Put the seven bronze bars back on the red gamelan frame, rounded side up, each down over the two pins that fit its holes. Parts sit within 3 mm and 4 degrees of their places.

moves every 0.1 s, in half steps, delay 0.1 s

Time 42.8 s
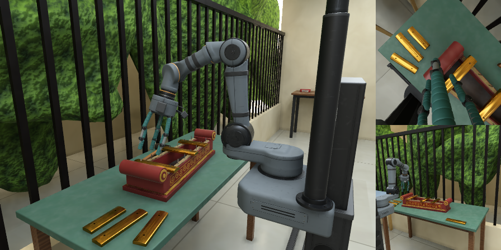C514 R463578479470594481415482549065e539490477

R498534398496462498500
R500542401497462500500
R507548406498462501500
R510554409498462501500
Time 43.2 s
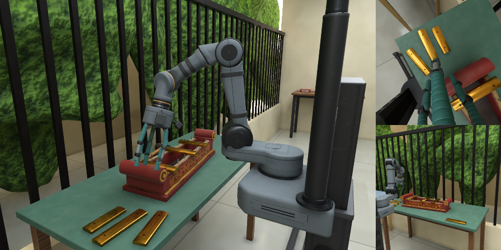C514 R464586458477593473404483523065e533491474

R512562414498462501500
R511566423498464501500
R514568429498468501500
R511568439500472503500
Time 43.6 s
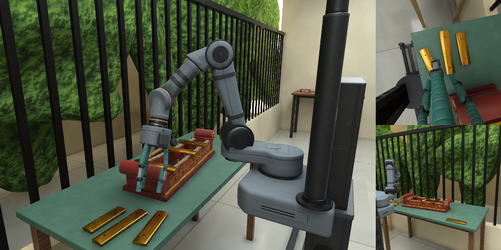C514 R467601440485593467401483497065e522493469

R510562453500476503500
R510554465501482502500
R506540482500490500500
R501524494
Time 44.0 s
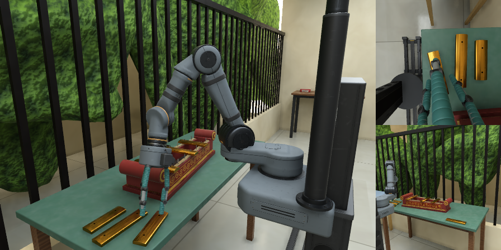C514 R469612432489593466403482484065e514496465

R498512501498500501500
R500506503
hold
R500500500
